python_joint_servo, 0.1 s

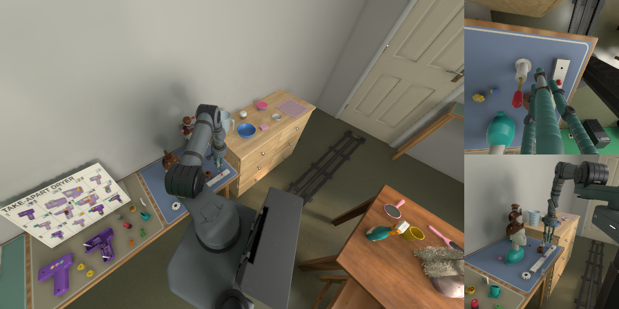R joints 25 53 76 86 -3 25 -19, 292 -434 59, 1 5 -100, -92 -38 -3, 31. Torso joints 911. Base. Camera -31 99 978, 24 -56 -79, -92 -39 0
arm.servo_j([0.428, 0.921, 1.324, 1.495, -0.057, 0.432, -0.327])
arm.gripper.move(0.031)
torso.move(0.911)
base.move(0.000, 0.000, 0.000)

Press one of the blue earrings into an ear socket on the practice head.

arm.servo_j([0.424, 0.925, 1.322, 1.499, -0.051, 0.425, -0.331])
